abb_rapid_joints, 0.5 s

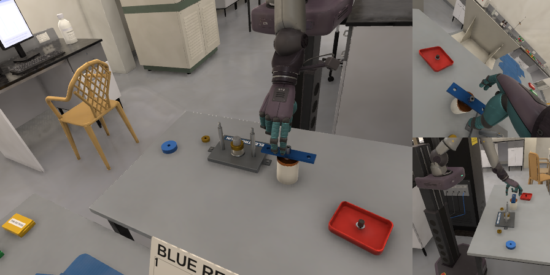R joints -22 51 4 112 30 -21 -19, 509 200 136, -1 0 -100, 98 19 -1, 78, tips 15 0 125, 24 93 125, 6 94 126, -10 40 66, -21 39 60. Torso joints 890. Base. Camera 1027 426 578, -58 -56 -60, -60 79 -15
MoveAbsJ [-22.1,50.7,3.8,111.9,29.8,-21.4,-18.7], vmax, fine, tool0;
g_MoveTo 77.9;
Set_thumb [14.7,0.5,124.5];
Set_index [23.8,93.0,125.3];
Set_middle [6.5,93.6,125.6];
Set_ring [-9.5,39.9,65.7];
Set_little [-21.1,39.2,59.7];
Set_torso [890.5];
Set_base [0.0,0.0,0.0];

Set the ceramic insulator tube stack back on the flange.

MoveAbsJ [-27.0,51.4,1.2,110.0,35.7,-20.4,-19.3], vmax, fine, tool0;
Set_thumb [14.8,0.5,124.6];
Set_index [23.8,94.0,124.9];
Set_middle [6.4,94.1,124.9];
Set_ring [-9.6,40.3,64.8];
Set_little [-20.9,39.2,59.8];
